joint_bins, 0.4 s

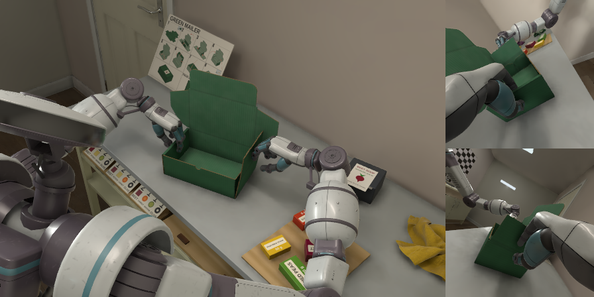R joints 69 42 -25 85 121 -73 -66, 758 -200 124, 8 64 -76, 11 75 65, 11, tips 21 36 153, 24 79 154, 8 54 92. L joints 74 34 -32 88 94 -82 -57, 758 128 59, 3 -27 -96, -3 96 -27, 0, tips 22 -49 150, 24 -74 153, 9 -57 78. Torso joints 393. Base. Camera -271 -556 1059, 70 34 -63, 45 -89 2

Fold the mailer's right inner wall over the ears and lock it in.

139 122 111 135 106 135 145 23 128 128 128 128 128 128 128 128 128 128 128 128 128 128 128 128 0 128 128 128 128 128 128 128 128 128 128 128 128 128
